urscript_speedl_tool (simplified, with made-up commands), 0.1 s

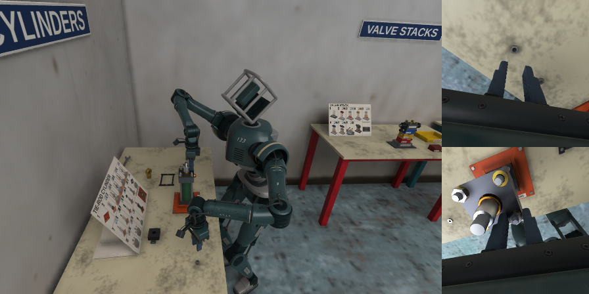R -119 740 1111, 0 100 0, 1 0 100, 24. L -55 853 700, 1 100 0, -58 0 81, 25. Base. Camera 967, 2 48 88, 100 -5 0

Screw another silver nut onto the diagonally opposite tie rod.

right: speedl(in_tool([0.000, 0.000, 0.000, 0.02, 0.00, -2.22]), a=5)
right: rq_move(200)
left: speedl(in_tool([0.000, 0.000, 0.000, 0.00, 0.00, 0.00]), a=5)
left: rq_move(197)
set_base([0.000, 0.000, 0.00])
